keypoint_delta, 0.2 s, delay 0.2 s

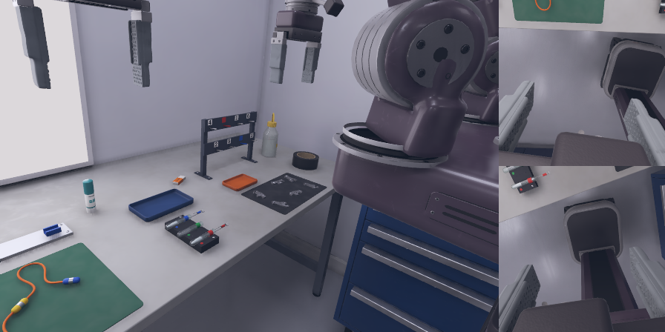R 98 46 661, 0 100 0, 74 0 67, 94. L -172 41 351, 0 100 0, 74 0 67, 94. Base. Camera 465, 3 37 93, 100 -8 0

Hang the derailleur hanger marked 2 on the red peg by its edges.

R501500500498500500498500500 L500500500500500500500499500 B519481566
